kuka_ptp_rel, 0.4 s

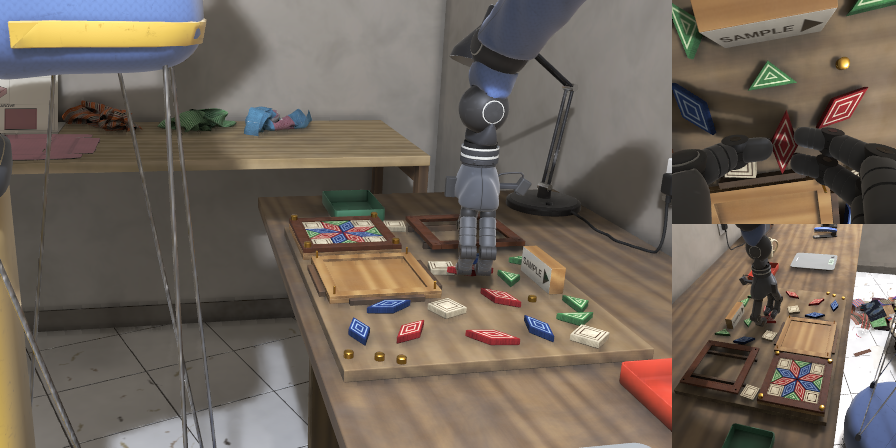R joints 84 15 -125 100 -55 -12 -75, 623 1 47, -1 0 -100, -36 -93 0, 20, tips 0 -23 159, 15 19 161, -15 18 160. Torso joints 879. Camera 3 -1044 497, 33 89 -30, 94 -34 3

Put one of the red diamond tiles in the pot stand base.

PTP_REL {A1 -6.52, A2 1.63, A3 7.96, A4 7.52, A5 -9.78, A6 -8.80, A7 38.03}
GRIP(5.0)
SET_middle({middle_x 0.0, middle_y 0.0, middle_z -0.9})
SET_torso({t1 2.4})
